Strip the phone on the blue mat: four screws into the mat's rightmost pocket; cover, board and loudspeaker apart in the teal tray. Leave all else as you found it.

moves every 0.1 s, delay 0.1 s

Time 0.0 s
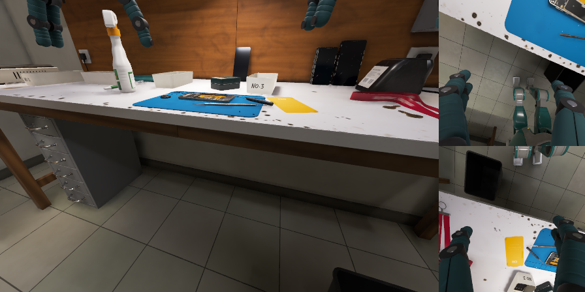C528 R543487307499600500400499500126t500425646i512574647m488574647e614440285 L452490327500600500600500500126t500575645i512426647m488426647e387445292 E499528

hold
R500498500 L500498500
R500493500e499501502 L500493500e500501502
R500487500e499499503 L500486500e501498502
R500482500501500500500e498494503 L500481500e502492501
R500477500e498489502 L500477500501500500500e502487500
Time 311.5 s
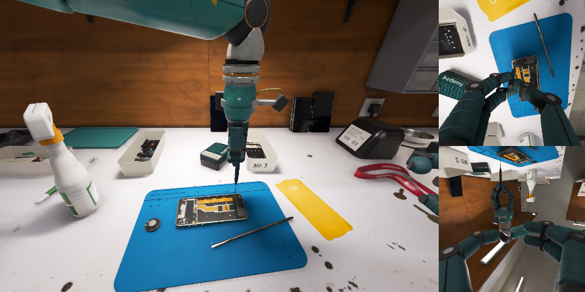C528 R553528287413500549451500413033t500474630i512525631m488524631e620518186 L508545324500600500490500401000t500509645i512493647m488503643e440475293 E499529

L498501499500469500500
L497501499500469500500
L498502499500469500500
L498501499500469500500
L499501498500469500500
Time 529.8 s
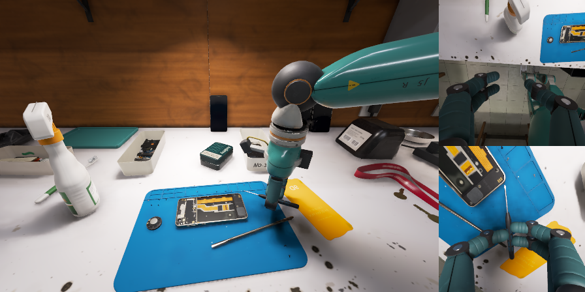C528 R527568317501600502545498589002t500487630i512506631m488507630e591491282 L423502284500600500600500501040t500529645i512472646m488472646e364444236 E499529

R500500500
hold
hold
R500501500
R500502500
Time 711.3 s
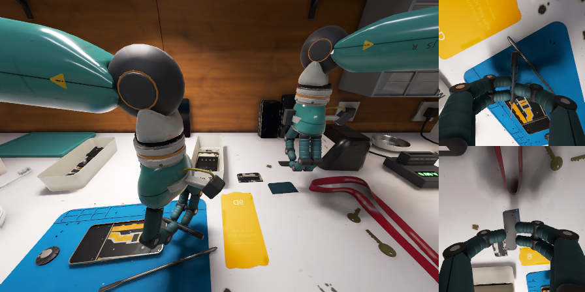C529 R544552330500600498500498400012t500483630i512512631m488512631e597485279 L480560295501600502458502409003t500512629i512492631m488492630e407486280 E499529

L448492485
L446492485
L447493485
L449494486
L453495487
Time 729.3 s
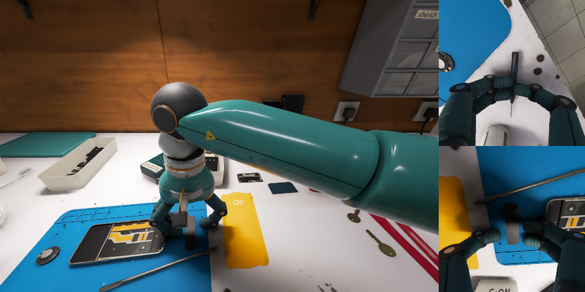C529 R486569301498600500401498490030t500476629i512523631m488523631e554519270 L407569274501600502436502423002t500512629i512492630m488492631e363463233 E499529

hold
hold
hold
hold
hold
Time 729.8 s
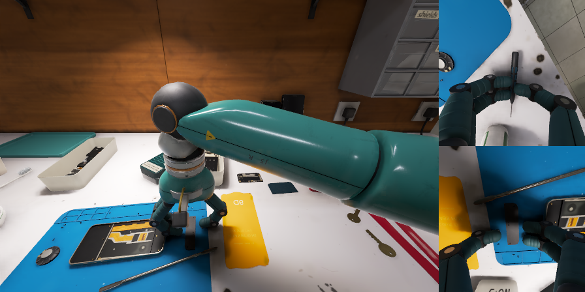C529 R486569301498600499401498490030t500476629i512523631m488523631e554519270 L407569274501600502436502423002t500512629i512492630m488492631e363463233 E499529

hold
hold
hold
hold
hold
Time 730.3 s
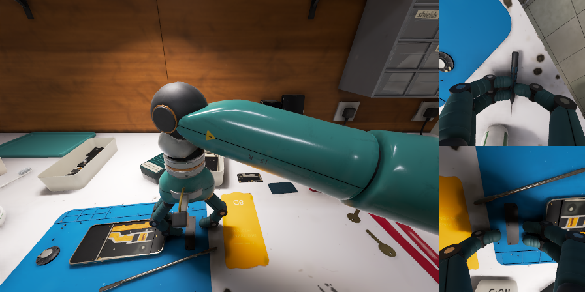C529 R486569301498600499401498490030t500476629i512523631m488523631e554519270 L407569274501600502436502423002t500512629i512492630m488492631e363463233 E499529

hold
hold
hold
hold
hold
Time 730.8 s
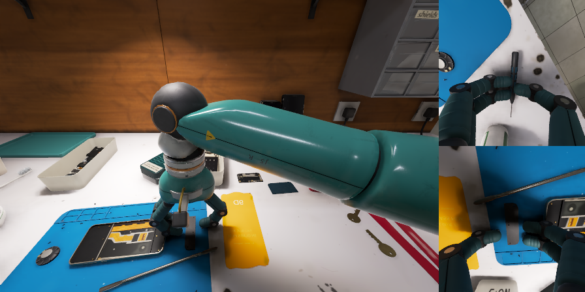C529 R486569301498600499401498490030t500476629i512523631m488523631e554519270 L407569274501600502436502423002t500512629i512492630m488492631e363463233 E499529

hold
hold
hold
hold
hold
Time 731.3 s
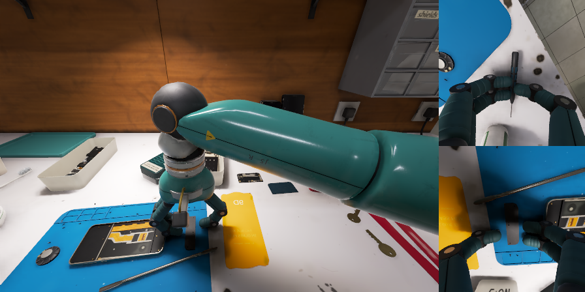C529 R486569301498600499401498490030t500476629i512523631m488523631e554519270 L407569274501600502436502423002t500512629i512492630m488492631e363463233 E499529

hold
hold
hold
hold
hold
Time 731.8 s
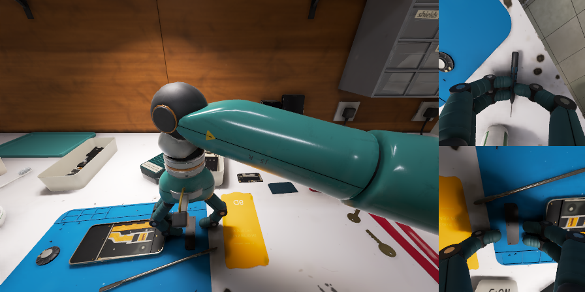C529 R486569301498600499401498490030t500476629i512523631m488523631e554519270 L407569274501600502436502423002t500512629i512492630m488492631e363463233 E499529

hold
hold
hold
hold
hold
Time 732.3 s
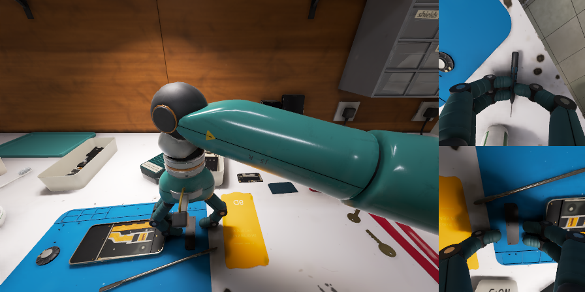C529 R486569301498600499401498490030t500476629i512523631m488523631e554519270 L407569274501600502436502423002t500512629i512492630m488492631e363463233 E499529

hold
hold
hold
hold
hold
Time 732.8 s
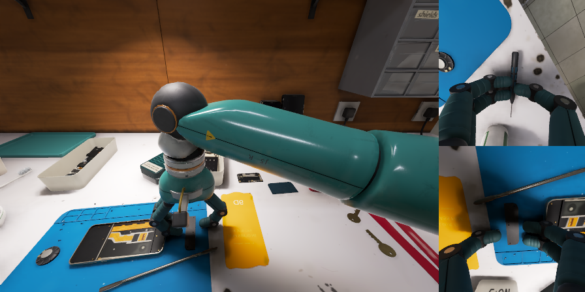C529 R486569301498600499401498490030t500476629i512523631m488523631e554519270 L407569274501600502436502423002t500512629i512492630m488492631e363463233 E499529

hold
hold
hold
hold
hold
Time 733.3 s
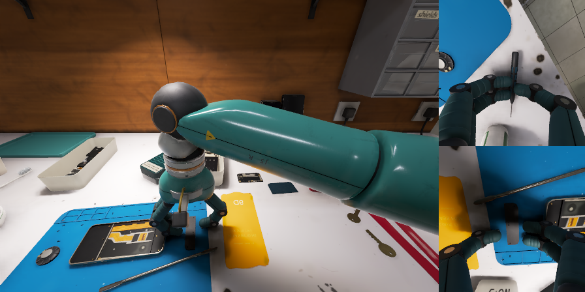C529 R486569301498600499401498490030t500476629i512523631m488523631e554519270 L407569274501600502436502423002t500512629i512492630m488492631e363463233 E499529

hold
hold
hold
hold
hold
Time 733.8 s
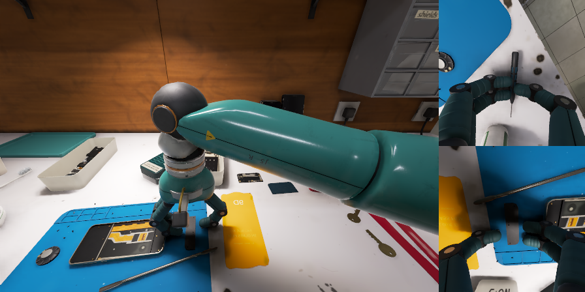C529 R486569301498600499401498490030t500476629i512523631m488523631e554519270 L407569274501600502436502423002t500512629i512492630m488492631e363463233 E499529

hold
Lt500495498m500505498
hold
hold
hold
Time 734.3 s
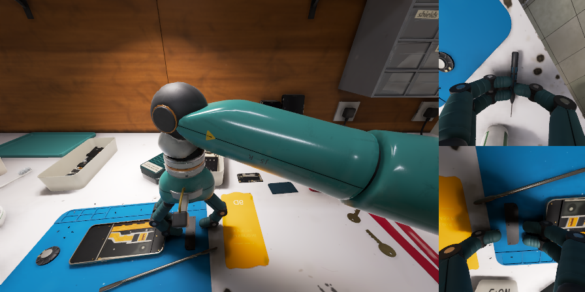C529 R486569301498600499401498490030t500476629i512523631m488523631e554519270 L407569274501600502436502423002t500512630i512492630m488492631e363463233 E499529

R500497500
R500495500
R500496500
hold
hold
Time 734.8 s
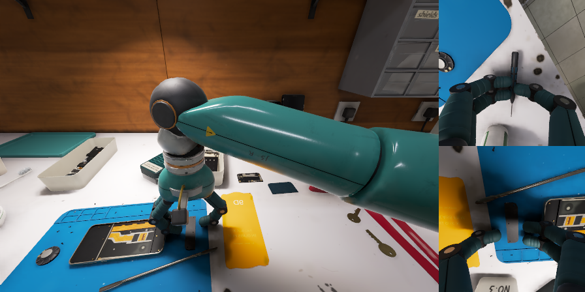C529 R486568301498600499401498490030t500476629i512523631m488523631e555518270 L407569274501600502436502423002t500512630i512492630m488492631e363463233 E499529

R500501493
R499501488
R499503491
R500503497
R500502499
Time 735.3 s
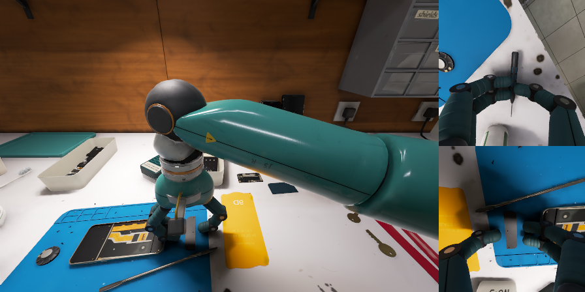C529 R485569298498600500401498490030t500476629i512523631m488523631e555520269 L407569274501600502436502423002t500512630i512492630m488492631e363463233 E499529

hold
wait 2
Rt500506500i500495500m500495500
hold
Ri500495500m500495500
Rt500503500i500495500m500495500
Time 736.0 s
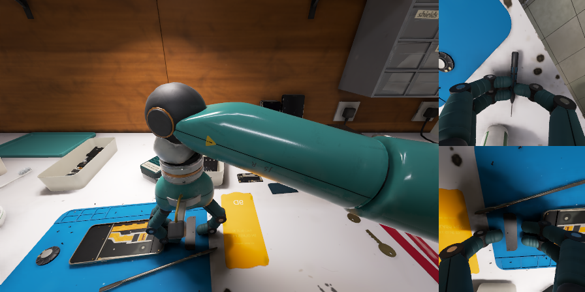C529 R485569297498600500401498490023t500480630i512520631m488520631e555520269 L407569274501600502436502423002t500512630i512492630m488492631e363463233 E499529

Ri500495500m500495500
Rt500502500i500495500m500495500
Rt500503500i500495500m500495500
Rt500504500i500495500m500495500
Rt500504500i500495500m500495500
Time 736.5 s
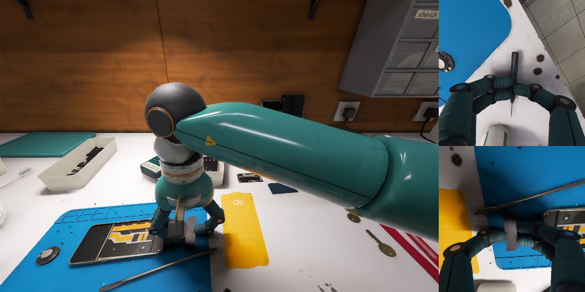C529 R485569297498600500401498490013t500484630i512513631m488513631e555520269 L407569274501600502436502423002t500512630i512492630m488492631e363463233 E499529

Rt500501498i500498498m500498498
Rt500502497m500498497
hold
Rm500498499
hold
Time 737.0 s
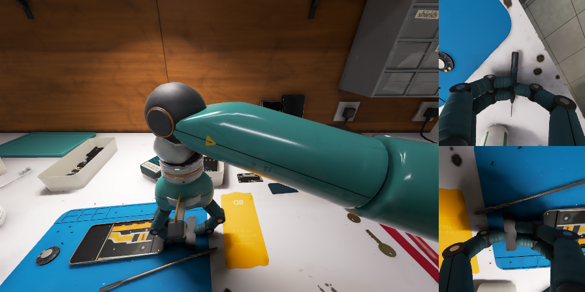C529 R485569297498600499401498490012t500483629i512513630m488513630e555520269 L407569274501600502436502423002t500512630i512492630m488492631e363463233 E499529

hold
hold
R500497500 Lt500495497i500504498m500505497
R500494500
R500490500
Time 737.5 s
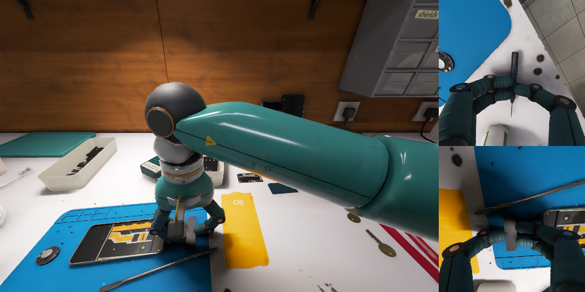C529 R485569297498600499401498490012t500483629i512513630m488513631e555520269 L407569274501600502436502423002t500512630i512492630m488492631e363463233 E499529

R500488500
R500486500
R500487500
R500492500
hold
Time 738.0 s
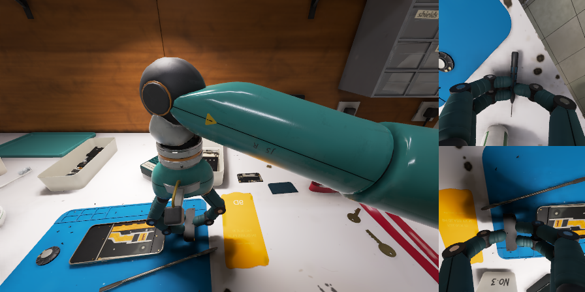C529 R485562297498600500401498490012t500483629i512513630m488513631e555518270 L407569274501600502436502423002t500512630i512492631m488492631e363463233 E499529

hold
R501499501502488500500
R502498502504476500500
R503498502505472501500
R505499502505471502500
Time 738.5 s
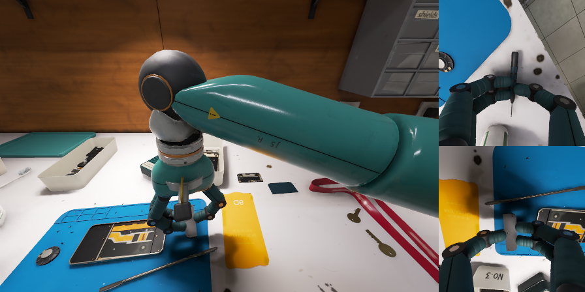C529 R486561298498600502404498472012t500483629i512513630m488513631e557516272 L407569274501600502436502423002t500512630i512492631m488492631e363463233 E499529

R505500502504471503500
R505500502504471503500
R506501502503471503500
R506501502503471504500
R506501503503472504500
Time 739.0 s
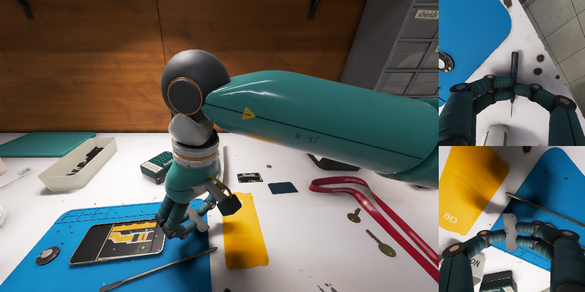C529 R488561299490599507432498426012t500483629i512513630m488513631e566513275 L407569274501600502436502423002t500512630i512492631m488492631e363463233 E499529

R505501504502472504500
R505502503501471505500
R505502503501471505500
R505502503501471505500
R503502503501473505500
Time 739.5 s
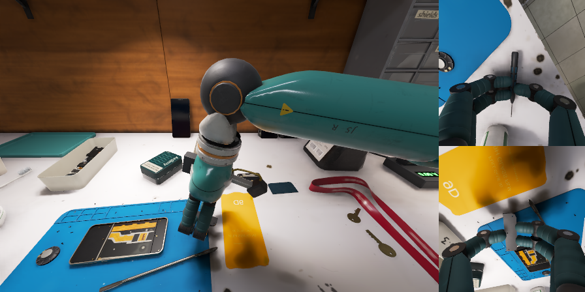C529 R491562301479598502480498402012t500483629i512513630m488513631e575509276 L407569274501600502436502423002t500512630i512492631m488492631e363463233 E499529

R502502502500483503500
R501501500500494501500
hold
R500500500
R500500501500501501500
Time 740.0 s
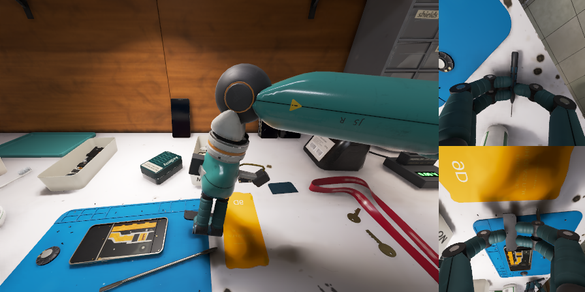C529 R492562301474597497506498400012t500483629i512513630m488513631e577507276 L407569274501600502436502423002t500512630i512492631m488492631e363463233 E499529

R501502501500501507500
R503504501499501513500
R504504501499501517500
R504504501499501516500
R502503501499501510500
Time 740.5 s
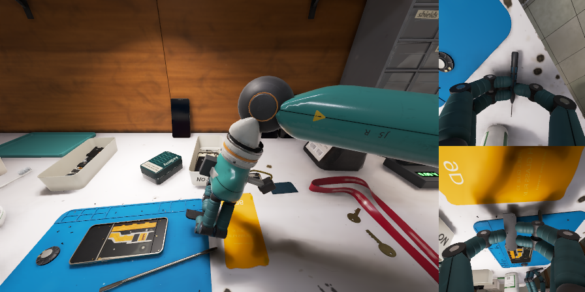C529 R492564302458591496505498400012t500483629i512513630m488513631e584511271 L407569274501600502436502423002t500512630i512492631m488492631e363463233 E499529

hold
hold
hold
hold
R501501498
R500502497
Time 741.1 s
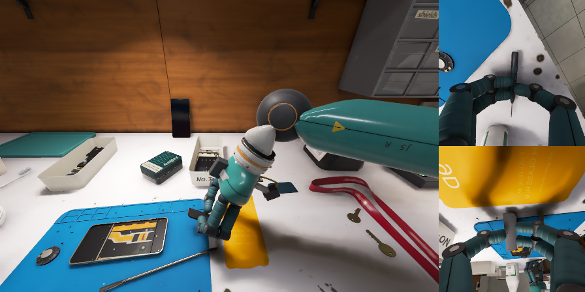C529 R493564302451587496504498400012t500483629i512513630m488513631e587514268 L407569274501600502436502423002t500512630i512492631m488492631e363463233 E499529

R500502498
R500502499
R500503500
R500503500
R500502500
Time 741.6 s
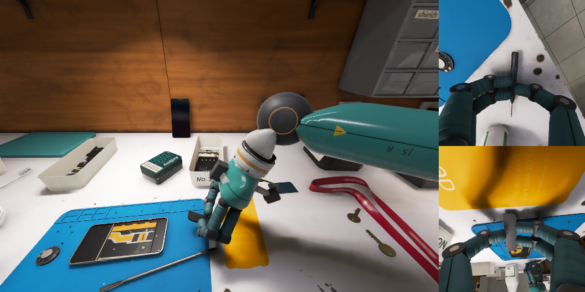C529 R493565301451587496504497400012t500483629i512513630m488513631e587514268 L407569274501600502436502423002t500512630i512492631m488492631e363463233 E499529

R500502500
R500502500
R500502500
R500500500
Rt500502499i500499500m500497498
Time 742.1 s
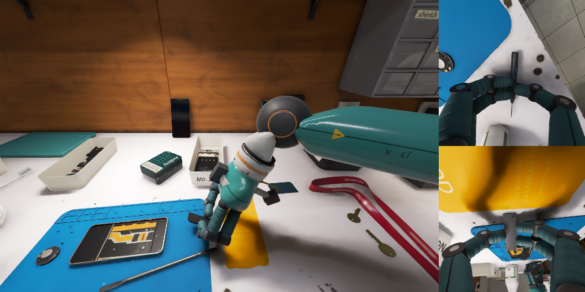C529 R493566301451587496504498400012t500483629i512513630m488513631e587514267 L407569274501600502436502423002t500512630i512492631m488492631e363463233 E499529

hold
hold
hold
hold
R502500500
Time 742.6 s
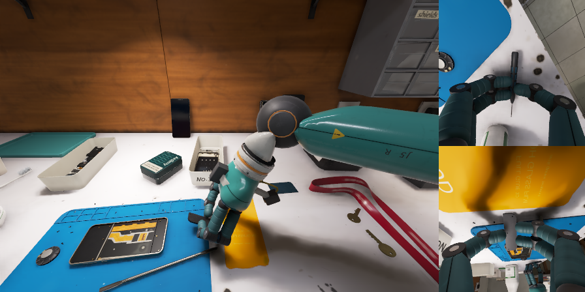C529 R493566301451587496504497400012t500483629i512513630m488513631e587514267 L407569274501600502436502423002t500512630i512492631m488492631e363463233 E499529

R504500500
R505500500
R506500500
R507500500
R509500500
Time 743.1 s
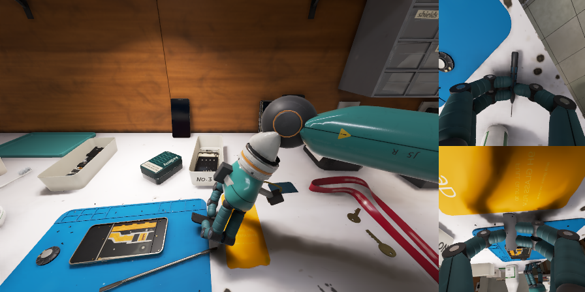C529 R495566301451587496504498400012t500483629i512513630m488513631e589514267 L407569274501600502436502423002t500512630i512492631m488492631e363463233 E499529

R510500500
R510500501
R510500501
R510500500
R510500500
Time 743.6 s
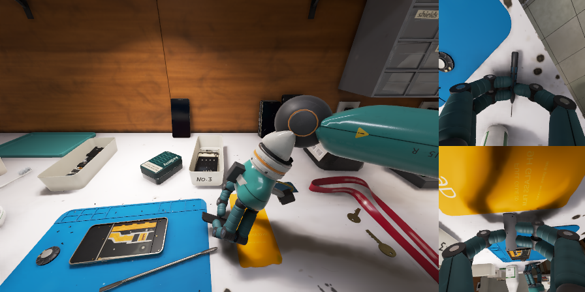C529 R500566302451587496504498400012t500483629i512513630m488513631e593513265 L407569274501600502436502423002t500512630i512492631m488492631e363463233 E499529

R509500500
R505500500
hold
hold
R498497500
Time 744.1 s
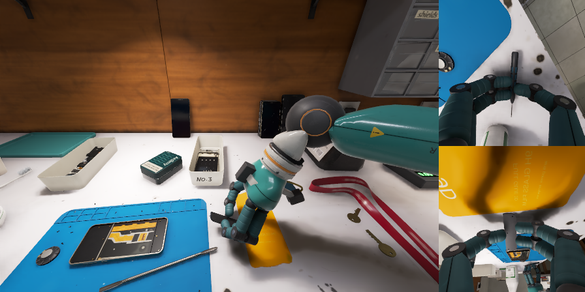C529 R503566302451587496504498400012t500483629i512513630m488513631e596513264 L407569274501600502436502423002t500512630i512492631m488492631e363463233 E499529

R495495500500499500500
R487495503500498501500 Li500503499m500505496
R479497505500497502500
R475498506500497503500
R475499506500497503500
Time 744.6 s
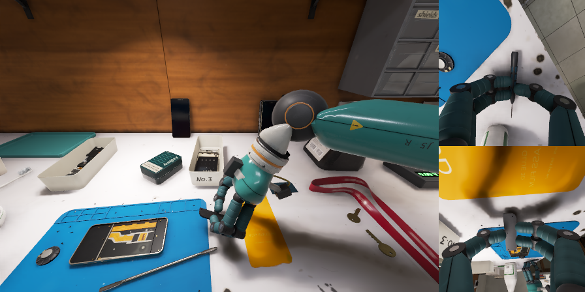C529 R497564303449586494508498400012t500483629i512513630m488513631e591513267 L407569274501600502436502423002t500511630i512492631m488492631e363463233 E499529

R476499506500497502500
R478499506500497502500
R486499504
R495501501
hold
